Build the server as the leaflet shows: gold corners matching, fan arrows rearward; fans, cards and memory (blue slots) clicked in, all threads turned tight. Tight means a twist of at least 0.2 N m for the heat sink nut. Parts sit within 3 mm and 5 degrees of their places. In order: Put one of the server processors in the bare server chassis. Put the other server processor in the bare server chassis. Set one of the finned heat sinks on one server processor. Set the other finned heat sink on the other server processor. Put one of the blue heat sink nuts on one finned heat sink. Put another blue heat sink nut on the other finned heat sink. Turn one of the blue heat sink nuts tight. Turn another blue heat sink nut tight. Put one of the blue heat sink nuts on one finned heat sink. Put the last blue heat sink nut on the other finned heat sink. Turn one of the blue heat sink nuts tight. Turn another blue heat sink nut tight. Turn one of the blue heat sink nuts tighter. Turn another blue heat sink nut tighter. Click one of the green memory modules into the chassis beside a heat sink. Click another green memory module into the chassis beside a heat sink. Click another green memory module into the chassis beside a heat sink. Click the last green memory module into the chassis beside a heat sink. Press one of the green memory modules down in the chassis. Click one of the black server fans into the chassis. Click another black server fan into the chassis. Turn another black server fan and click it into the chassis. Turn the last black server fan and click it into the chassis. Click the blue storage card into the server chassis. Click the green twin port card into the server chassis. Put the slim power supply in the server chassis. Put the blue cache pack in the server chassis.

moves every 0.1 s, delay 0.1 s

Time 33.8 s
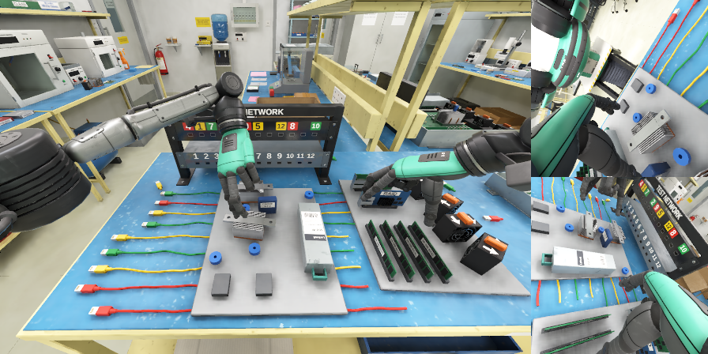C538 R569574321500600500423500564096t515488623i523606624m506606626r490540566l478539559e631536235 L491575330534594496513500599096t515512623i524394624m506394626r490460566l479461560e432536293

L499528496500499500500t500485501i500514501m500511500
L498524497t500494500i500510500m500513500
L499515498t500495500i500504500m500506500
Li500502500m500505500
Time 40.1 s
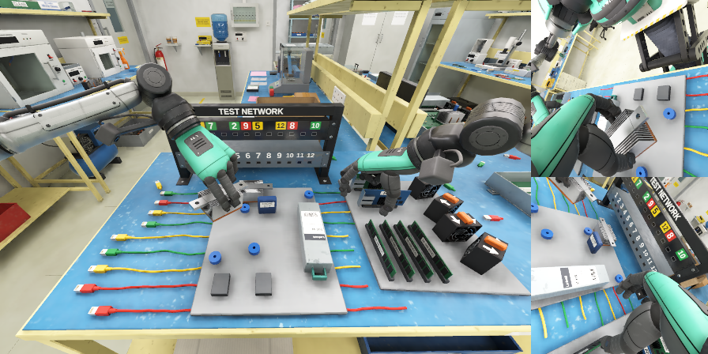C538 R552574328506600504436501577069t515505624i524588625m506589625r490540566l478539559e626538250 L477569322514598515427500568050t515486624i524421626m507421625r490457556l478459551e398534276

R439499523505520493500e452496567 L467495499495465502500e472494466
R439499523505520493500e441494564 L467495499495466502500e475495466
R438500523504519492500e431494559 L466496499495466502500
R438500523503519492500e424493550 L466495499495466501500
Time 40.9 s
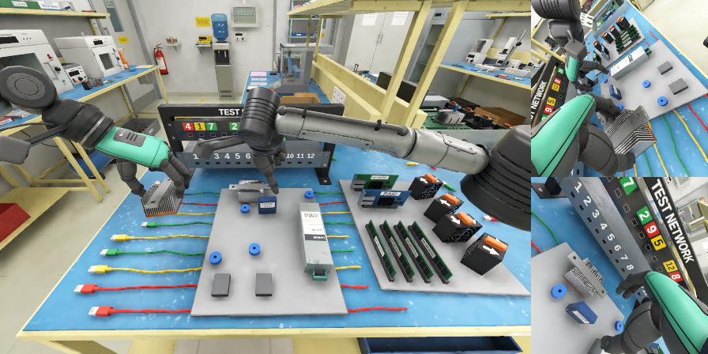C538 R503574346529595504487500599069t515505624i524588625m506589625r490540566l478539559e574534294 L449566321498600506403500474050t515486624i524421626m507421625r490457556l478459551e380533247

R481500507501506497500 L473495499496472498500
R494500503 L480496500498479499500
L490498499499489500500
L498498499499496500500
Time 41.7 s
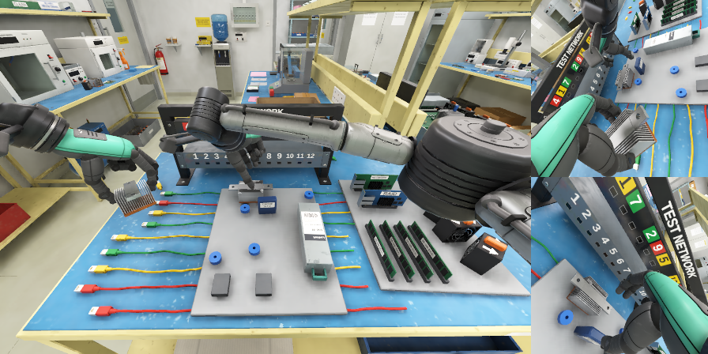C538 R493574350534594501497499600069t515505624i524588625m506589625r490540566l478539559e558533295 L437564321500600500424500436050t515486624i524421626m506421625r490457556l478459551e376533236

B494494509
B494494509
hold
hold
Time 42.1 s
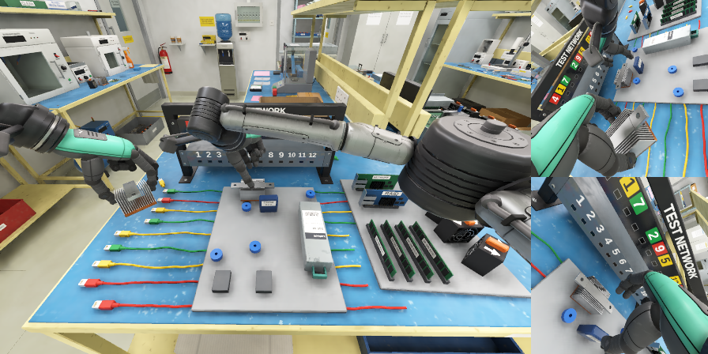C538 R493574350534594501497500600069t515505624i524588625m506589625r490540566l478539559e558533296 L437564321500600500423500436050t516486624i524421626m506421625r490457556l478459551e376533236

hold
hold
Lt501473495
hold
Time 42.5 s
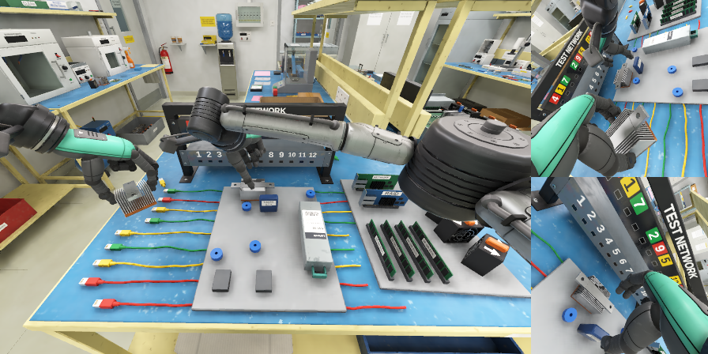C538 R493575349534594501497500600069t515505624i524588625m506589625r490540566l478539559e559533295 L437565321500600500423500436050t516486624i524421626m506421625r490457556l478459551e377533235

hold
hold
hold
R500510514 L498499500
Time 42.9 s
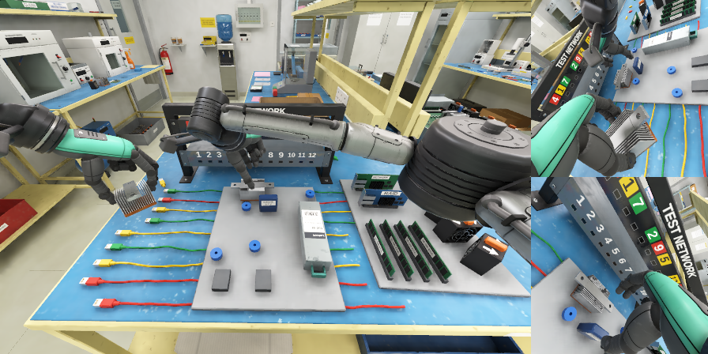C537 R493574350534594501497499600069t515505624i524588625m506589625r490540566l478539559e558533296 L437564321500600500423500436050t515486625i524421626m506421625r490457556l478459551e376533236

R501519526 L497499499
R501527528
R500526522
R500518511 L500499499
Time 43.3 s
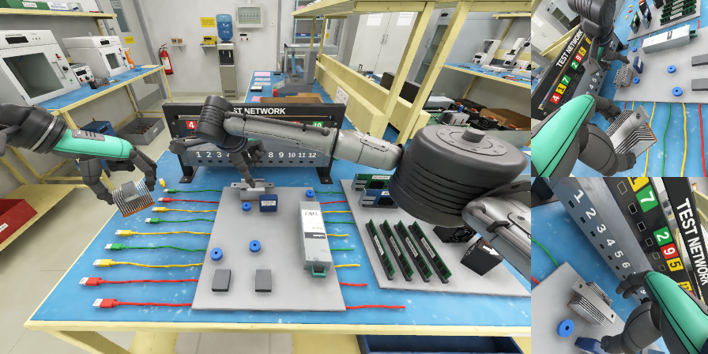C538 R493581358535594501497500600069t515505624i524588625m506589625r490540566l478539559e555536296 L436565321500600500423500436050t515486625i524421626m506421625r490457556l478459551e376534235

R501506504500500501500
hold
Lt500473494m500514496
R499500500
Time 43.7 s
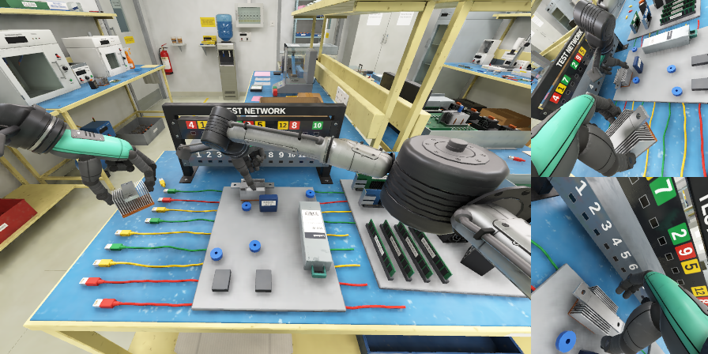C538 R493586361534594501497500600069t515505624i524588625m506589625r490540566l478539559e554538295 L436565321500600500423500436050t515486625i524421626m506421625r490457556l478459551e376534235

R498506501
R496512501
R496517501
R497517501
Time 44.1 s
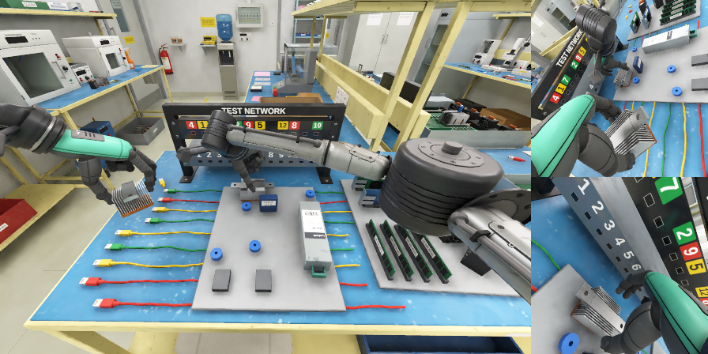C538 R492588361534594501497500600069t515505624i524588625m506589625r490540566l478539559e553540295 L436565321500600500423500436050t514486624i524421626m506421625r490457556l478459551e376534235

R499516501
R500511500501500500500
R501506499
Re500497501
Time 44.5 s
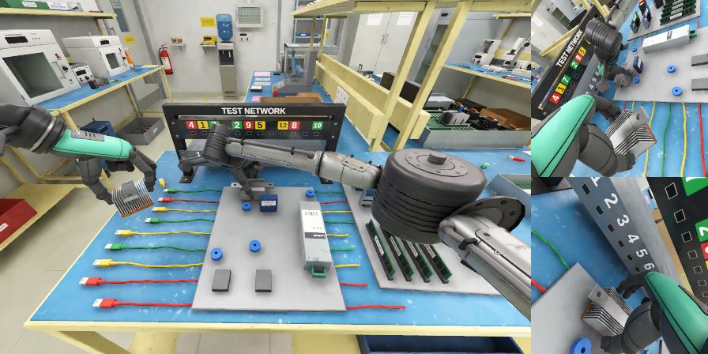C538 R491594361534594501497500600069t515505624i524588625m506589625r490540566l478539559e551543295 L436565321500600500423500436050t514486624i524421626m506421625r490457556l478459551e376534235

hold
hold
Rt500502500i500498500m500497500 Lt503473495
R500499500t500505500i500495500m500495500
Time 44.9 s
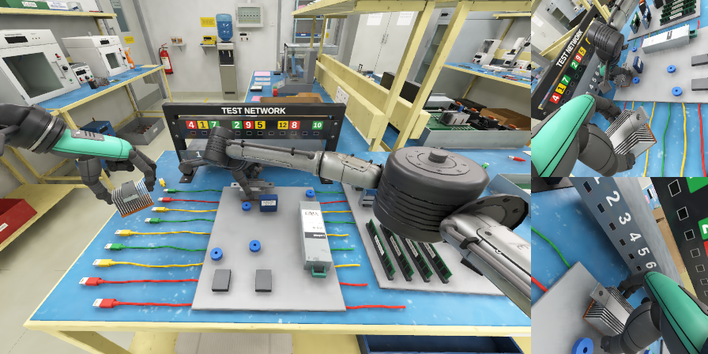C538 R491595361534594501497500600069t515505624i524588625m506589625r490540566l478539559e552542295 L436564320500600500423500436050t514486624i524421626m506421625r490457556l478459551e376534235

Rm500495500
Rt500504500i500495500m500495500
Rt500504500i500495500m500495500
Rt500504500i500495500m500495500
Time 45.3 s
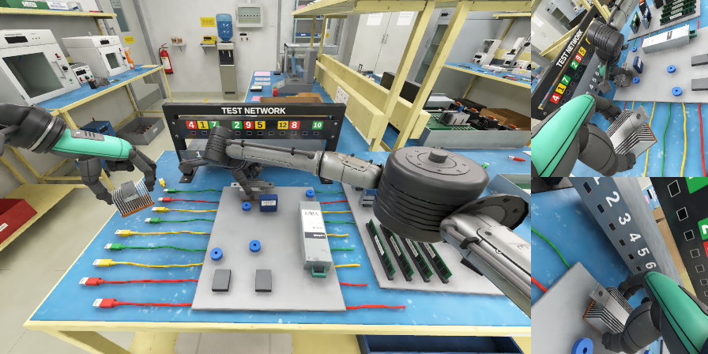C538 R491595361534594501497500600058t515510624i524583625m506583625r490540566l478539559e552542295 L436564320500600500423500436050t515486624i524421626m506421625r490457556l478459551e376534235

Rt500504500i500495500m500495500
Rt500500499i500499500m500499500
Rt500510499i500496499m500496499r500500498l500500499
Rt501521497i499492499m500492498r500500497l501500497
Rt502527496i499488499m500488497
Ri499488499r500500497
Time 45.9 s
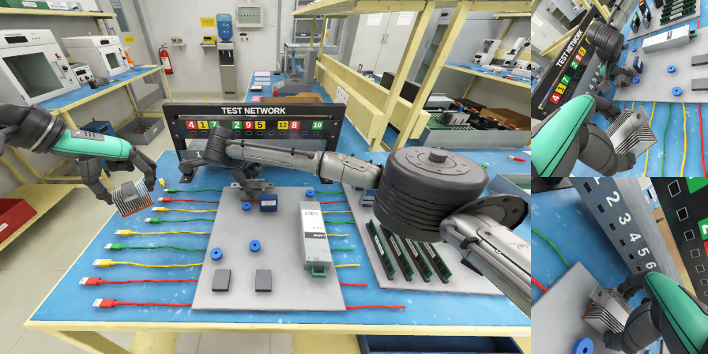C538 R491595361534594501497500600052t515513624i524579625m506579625r490540565l479539558e552542295 L436564320500600500423500436050t515486624i524421626m506421625r490457556l478459551e376534235

Rt502527495i499485498m500486497r500500497l501501497
hold
Rr500500497
Rr500500497l500500498
R500498500
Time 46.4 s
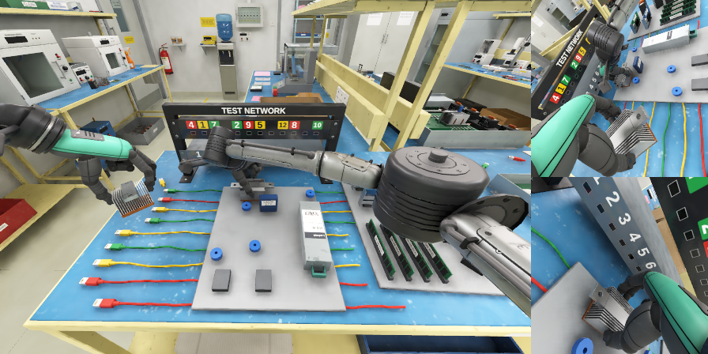C538 R491595361534594501497500600051t515513624i524579626m507579625r490540561l479540554e552542295 L436564320500600500423500436050t515486624i524421626m506421625r490457556l478459551e376534235

R500489500r500501497l500500498
R501476499
R505459495500495500500
R510450489500488500500i498486498r499501499l500501499 L503499499501501500500
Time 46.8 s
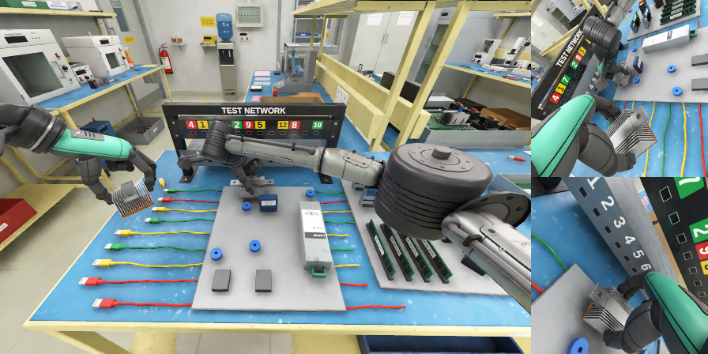C538 R491591361534594501497499600051t515513624i524579626m507579625r491541558l479540552e552540295 L436565320500600500423500436050t515486624i524421626m506421625r490457556l478459551e376534235

R519458481500478500500e550481498 L517500500503506502500
R527474473500469500500e565489493 L534501501505512504500
R532487468500464500500r500501499l500501499e573497485 L550503502507518505500
R533492467499463500500e569502479 L560504503509521505500
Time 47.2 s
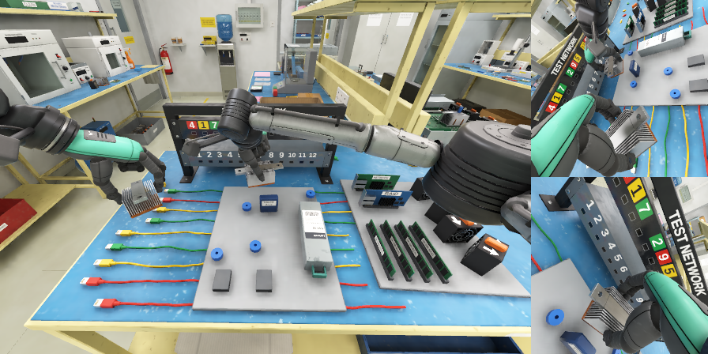C537 R498575355533594512469499595051t515513624i524579626m507579625r490541557l479541551e571534295 L442565321498600504418500442050t515487624i524421626m506421625r490457556l478459551e377533239

R532493468499463500500e564504473 L563505503510523504500
R531493468499463500500e559505468 L563505502511523503500
R531493468499463500500e554504464 L562504502512523502500
R531494468499463501500e548504461 L559504501511522501500
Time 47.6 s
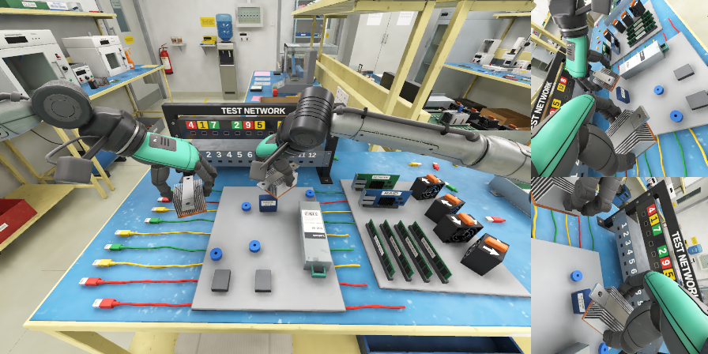C538 R511572343523594526425500567051t515513624i523579626m507579625r490542556l478542551e598535284 L467568323494598518404500471050t515487625i524421626m506421625r490457556l478459551e383532255

R531494469499464501500 L549504501509519500500
R531493471500465501500 L537503501507514500500
R525495475499470500500 L520501501504508499500
R519496482499477500500 L506499500502503499500
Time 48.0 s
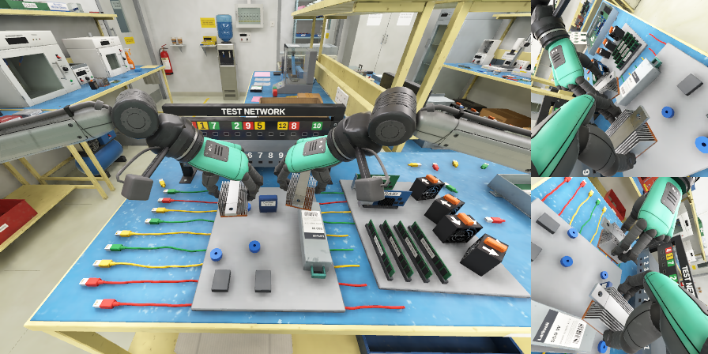C537 R523570331507594535402499522051t515513624i523579626m507579625r490542556l478542550e615537269 L488570325499595532400500497050t515487625i524421626m506421625r490457556l478459551e392532269

R510498490499487500500
R503499496499495501500 Lt501472494
L500499500
hold
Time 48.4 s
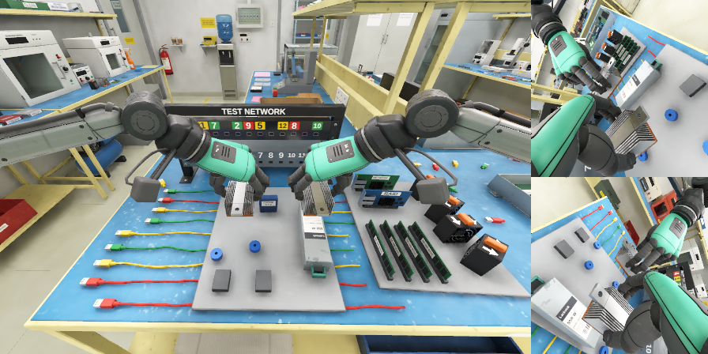C537 R528569326499594535400499500051t515513624i523579626m507579625r490542556l478542550e620538263 L489570325501594533400501500050t515487625i524421626m506421625r490457556l478459551e393532270

hold
B500498500
B500494500
B500489500
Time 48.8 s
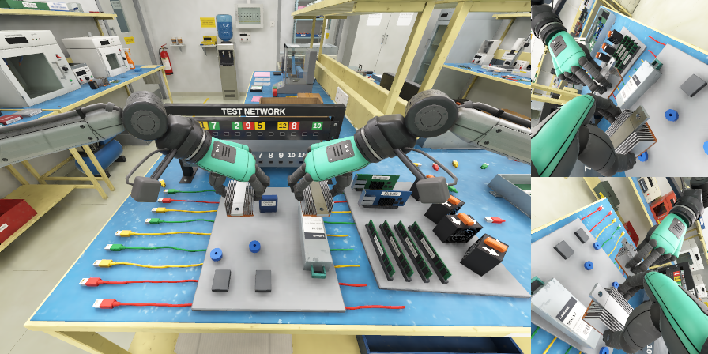C537 R528569326499594535400499500051t515513624i523579626m507579625r490542556l478542550e620538263 L490570325501594533400501500050t515486624i524421626m506421625r490457556l478459551e393532270

L502499499 B500485500
R503499500 B500480500
B500476500
B500472500
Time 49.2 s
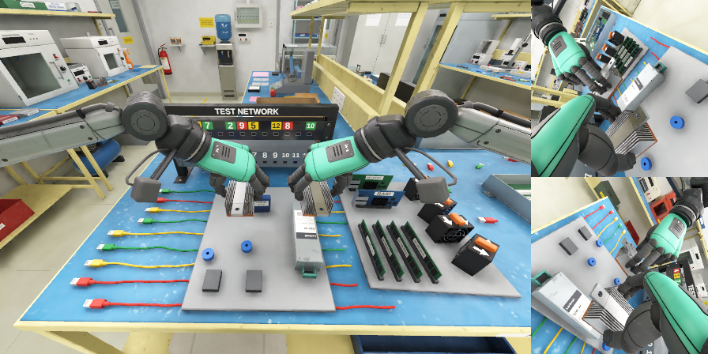C537 R528569326499594535400499500051t515513624i523579626m507579625r490542556l478542550e620538263 L490570325501594533400501500050t515486624i524421626m506421625r490457556l478459551e393533270

R501499499 B500468500
B500464500
B500460501
B500456501
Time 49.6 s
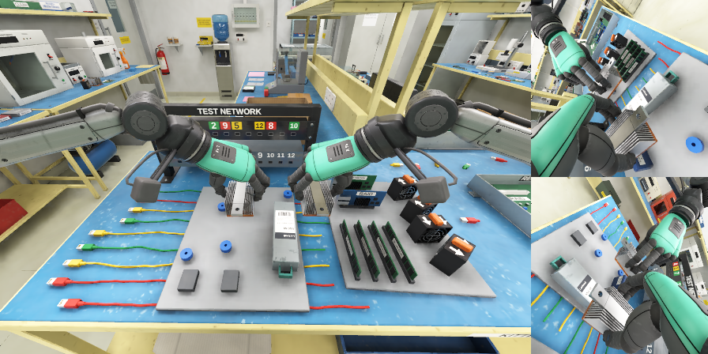C537 R528569326499594535400499500051t515513624i523579626m507579625r490542556l478542550e620538263 L490570325501594533400501500050t515486624i524421626m506421625r490457556l478459551e393533270

B500452500
B500450500
B500447500
B499444500
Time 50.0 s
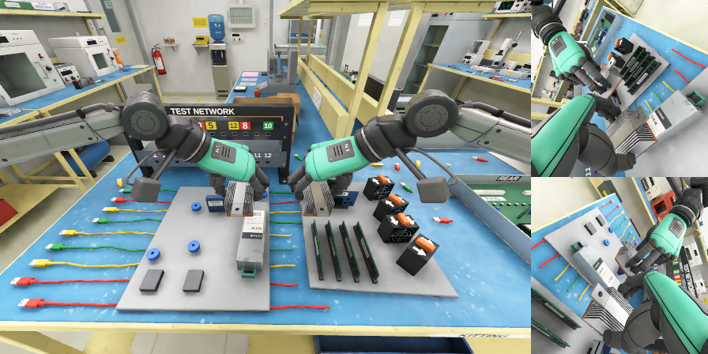C537 R528569326499594535400499500051t515513624i523579626m507579625r490542556l478542550e620538263 L490570325501594533400501500050t515486624i524421626m506421625r490457556l478459551e393533270

B499441500
B500438500
B500436500
B500435500
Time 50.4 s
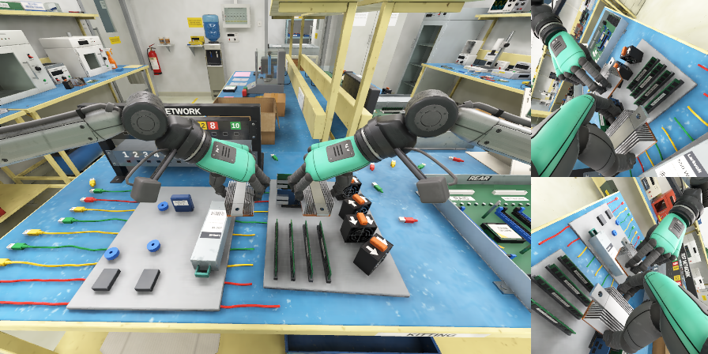C537 R528569326499594535400499500051t515513624i523579626m507579625r490542556l478542550e620538263 L490570325501594533400501500050t515486624i524421626m506421625r490457556l478459551e393533270

B500433501
B500432501
B500431501
B500430500
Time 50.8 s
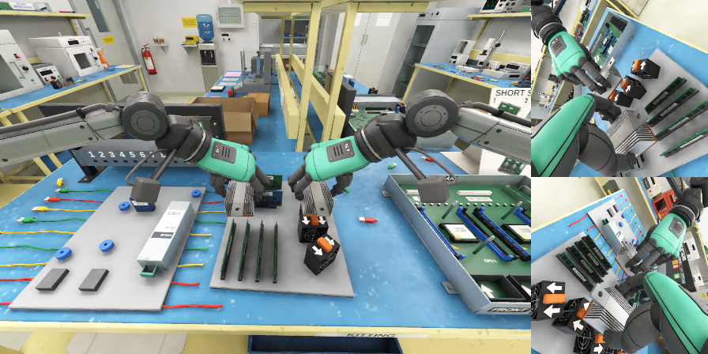C537 R528569326499594535400499500051t515513624i523579626m507579625r490542556l478542550e620538263 L490570325501594533400501500050t515486624i524421626m506421625r490457556l478459551e393533270

Ri500487498m499487497r500501500 B500429500
B500429500
B500430500
Lt500473494m500513497 B500430500
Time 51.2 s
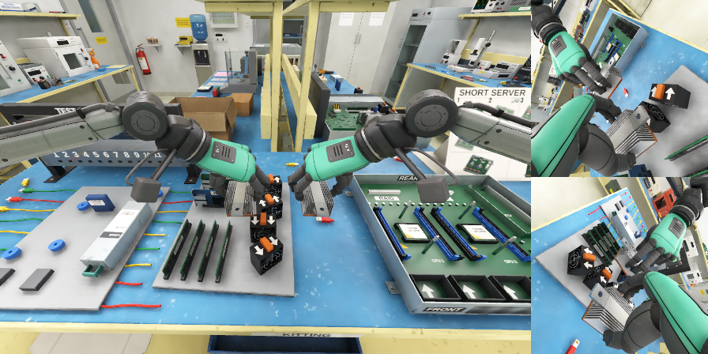C537 R528569326499594535400499500051t515513624i524579626m506579625r490543556l478542550e619538263 L489570325501594533400501500050t515486624i524421626m506421625r490457556l478459551e393533270

B499431500
B500432501
B500434501
B500435500
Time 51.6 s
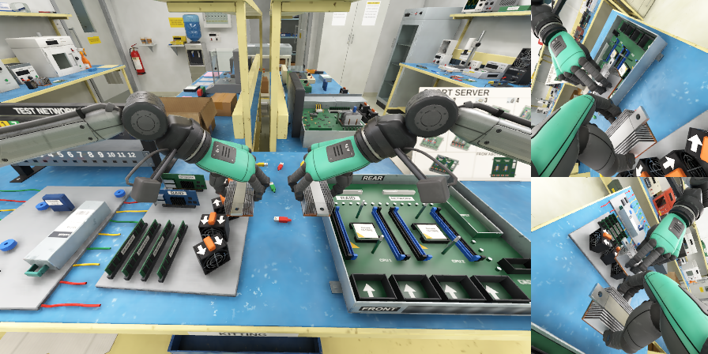C537 R528569326499594535400499500051t515513624i525579626m506579626r490543556l478542550e619538263 L489570325501594533400501500050t514486624i524421626m507421625r490457556l478459551e393533270

B499437500
B500439500
B500441500
B500443500
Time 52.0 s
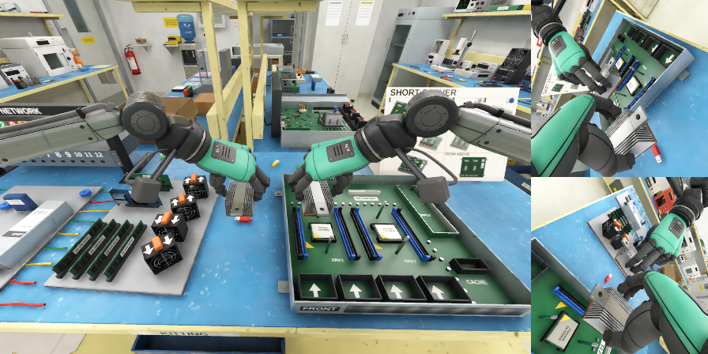C537 R528569326499594535400499500051t515513624i525579626m506579626r490543556l478542550e619538263 L489570325501594533400501500050t514486624i524421626m507421625r490457556l478459551e393533270

B500446501
Lt502473495 B500450501
B500454500
B500457500
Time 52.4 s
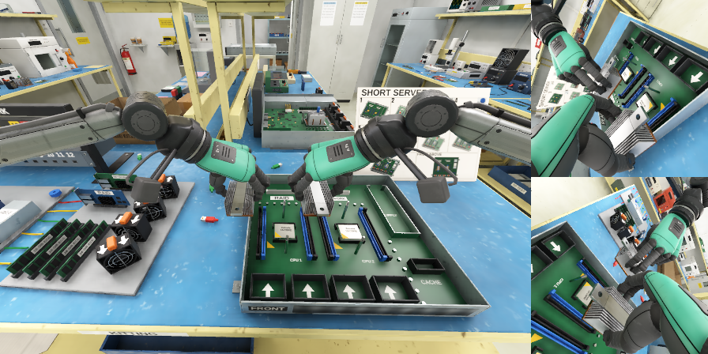C537 R528569326499594535400499500051t515513624i525579626m506579626r490543556l478542550e619538263 L489570325501594533400501500050t514486624i524421626m507421625r490457556l478459551e392533270

B500460500
B500464500
B500468500
B500472500
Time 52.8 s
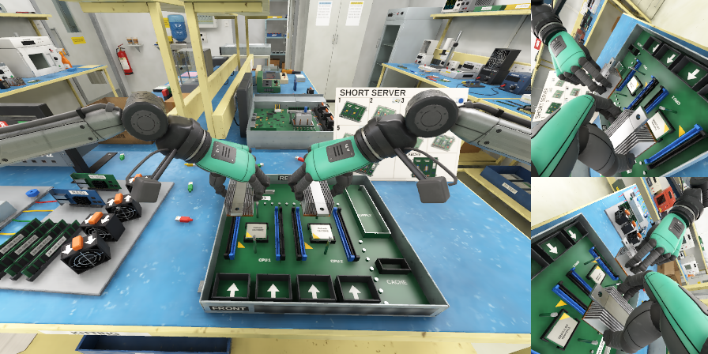C537 R528569326499594535400499500051t515513624i525579626m506579626r490543556l478542550e619538263 L489570325501594533400501500050t514486624i524421626m507421625r490457556l478459551e393533270

Lt503473495m499514497 B499476500
B499481500
B500486500
B500490500
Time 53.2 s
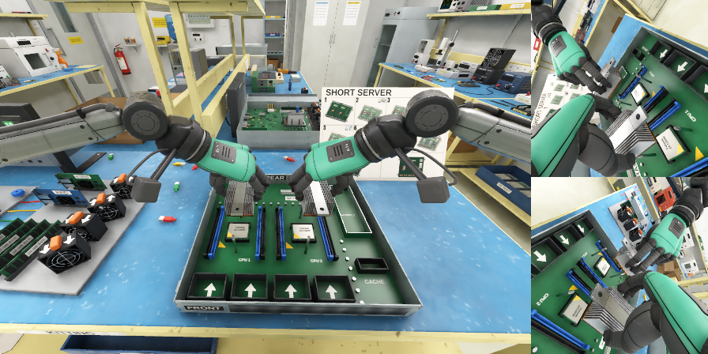C537 R528569326499594535400499500051t515513624i525579626m506579626r490543556l478542550e619538263 L489570325501594533400501500050t515486624i524421626m506421625r490457556l478459551e393533270

B500494500
hold
hold
hold
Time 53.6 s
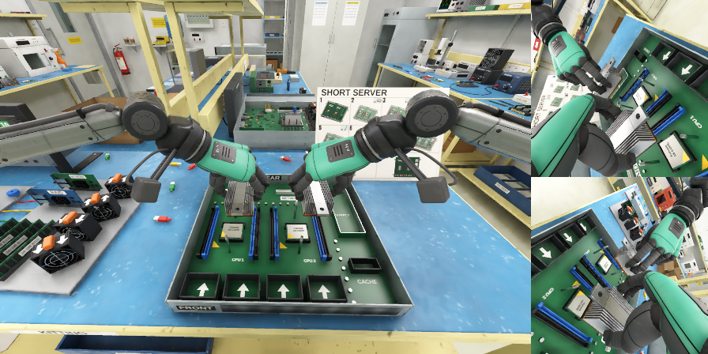C537 R528569326499594535400499500051t515513624i525579626m506579626r490543556l478542550e619538263 L489570325501594533400501500050t515487625i524421626m506421626r490457556l478459551e393533270

R490508497500500499500 L491507498
R482519495499500498500 L483517496500501500500
R480530494 L481527496
R485534496499499499500 L486530497
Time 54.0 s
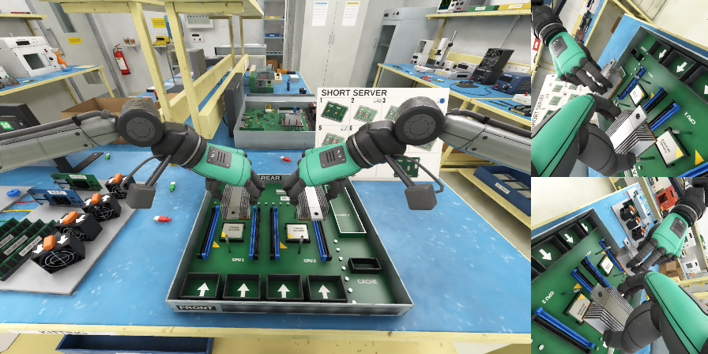C537 R525573325500594534400500500051t515513624i525579626m506579626r490543556l478542550e618539265 L486573324501594533400501501050t515487625i524421626m506421626r490457556l478459551e390534267

R493530497 L493526498
R499521499500500500500 L498518499
R500510499 L500509499
hold
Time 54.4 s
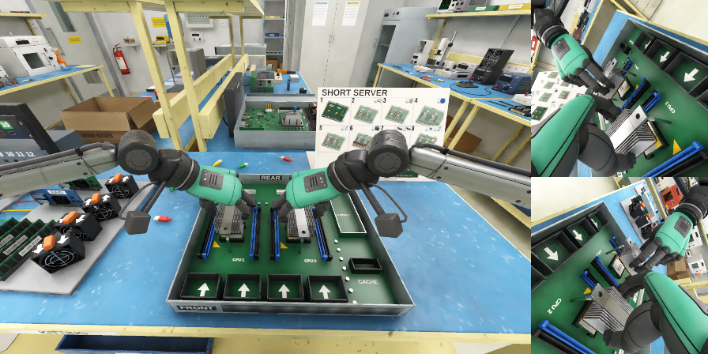C537 R521585324501594533400501499051t515513624i525579626m506579626r490543556l478542550e616543267 L483584324502594533400501501050t515487625i524421626m506421626r490457556l478459551e388538264

hold
hold
hold
hold
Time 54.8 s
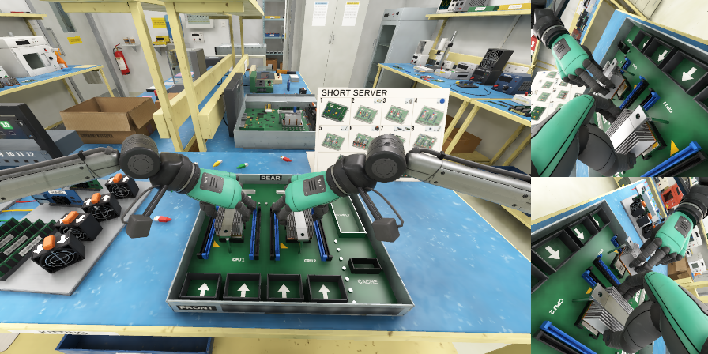C537 R521586324501594533400501500051t515513624i525579626m506579626r490543556l478542550e616544267 L482585324502594533400501501050t515487625i524421626m506421626r490457556l478459551e388539264

R501498499 L501498499
Lt501472494
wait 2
R501499502501501500500 L500501499502501501500
R502499503502502500500 L500502499503501502500
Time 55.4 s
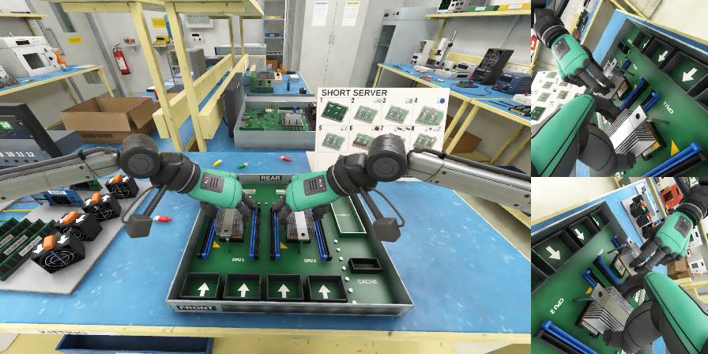C537 R521586324501594533400501500051t515513624i525579626m506579626r490543556l478542550e616544267 L483585324501594533400501501050t515486624i524421626m506421626r490457556l478459551e388539264

L500502499
hold
R500499500
Rt503527494i498486497
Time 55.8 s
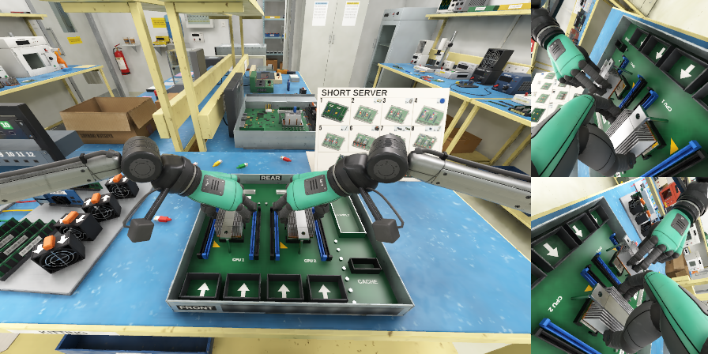C537 R522586325502594535400501501051t515513624i525579626m506579626r490543556l478542550e617544267 L483586324500593535400499502050t515486624i524421626m506421626r490457556l478459551e388539264

hold
hold
R500502499 L500502499
R500506499 L500505500
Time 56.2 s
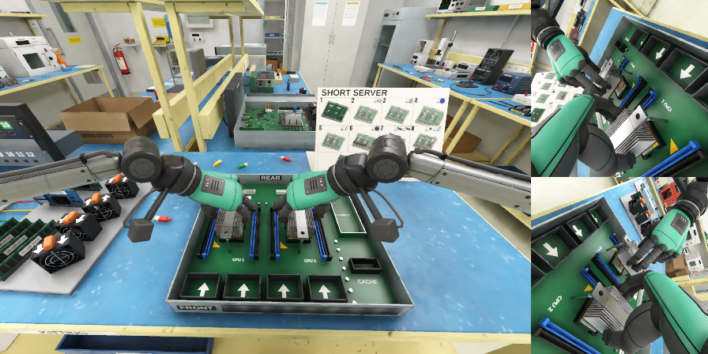C537 R522586325502594535400501501050t517513624i524579625m506579626r490543556l478542550e617544267 L483586324500593535400499502050t515486624i524421626m506421626r490457556l478459551e388539264

R500509499 L499509500
R500510500t500527495i499486498m500487496 L499510500
R500510499 L500509499
R500507499 L500506499
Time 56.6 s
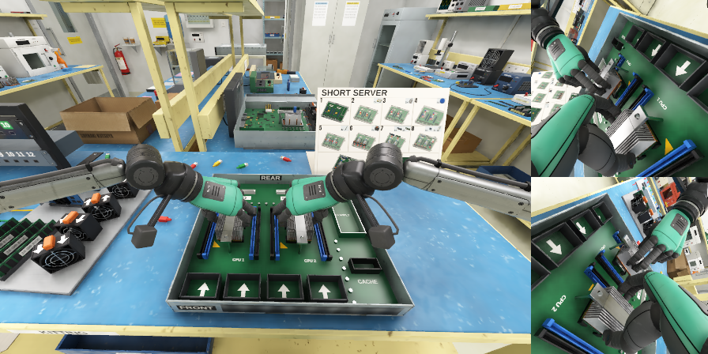C537 R522590325502594535400501501051t516513624i524579625m506579625r490543556l478542550e617545266 L482590324500594535400499502050t515486624i524421626m506421626r490457556l478459551e388540264

R500503499
L500500499t500473494
hold
hold
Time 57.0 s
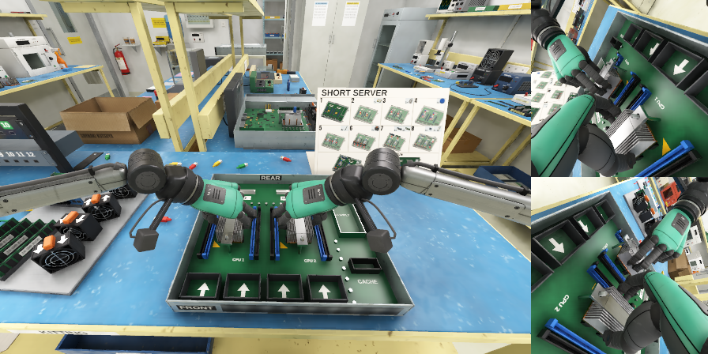C537 R522592325502594535400501501051t515513624i524578625m506578625r490543556l478542550e617546266 L483591324500593536400500502050t515486624i524421626m506421626r490457556l478459551e388541264

hold
R500500500t501521497i499490499m500490498 L500500500t501479497i500510499m500510498
Rt500507500i500497500m500497500 Lt500493499i500503499m500504499
Rt500499500i500501500m500501500 Lt500501500i500499500m500499500
Rt500499500i500501500m500501500 Lt500501500i500499500m500499500
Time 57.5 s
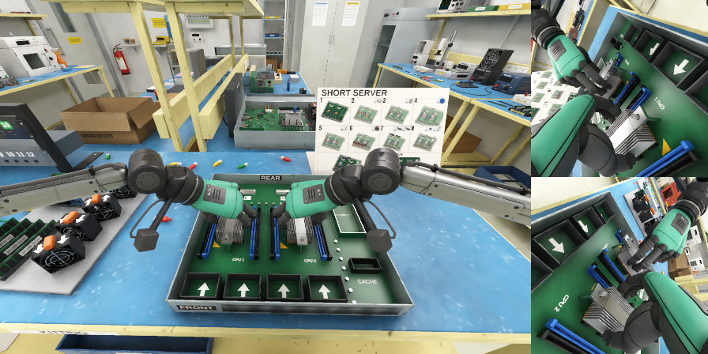C537 R522592325502594535400501501051t515512624i524579625m506579625r490543556l478542550e616546266 L483591324500593536400500502051t514487624i524421626m506421626r490457556l478459551e388541264

Rt500499500i500502500m500502500 Lt500501500i500498500m500498500
Rt500498500i500502500m500502500 Lt500502500i500498500m500498500
Rt500495500i500506500m500506500r500499501l500499501 Lt500505500i500494500m500494500r500501501l500501501
Rt500494500i500507500m500507500r500497503l501497503 Lt500506500i500494500m500494500r500501502l501502503
Rt500496500i500505500m500505500r500498506l500499504 Lt500504500r500502506l501502505
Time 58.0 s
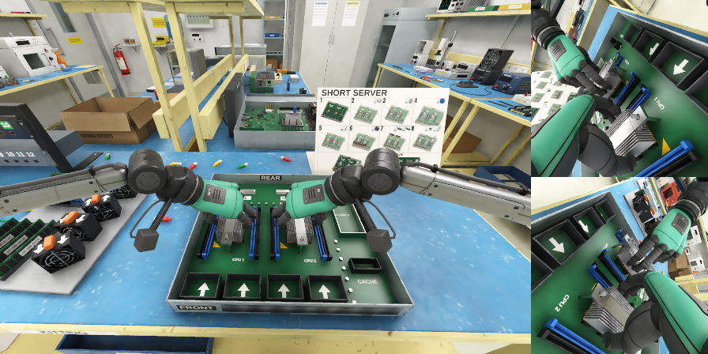C537 R522592325502594535400501501059t515509625i524582625m506582626r490543556l478542551e616546266 L483591324500593535400500502058t515491624i524417626m506417626r490457556l478459551e388541264

Rt500499500l500499503 Lr500501504
Rr500500503l500500506 Lr501503504
Rt500501500r500500502 Lt500499500r500502503l500500502
R500498500r500500502 L500498500r500501503
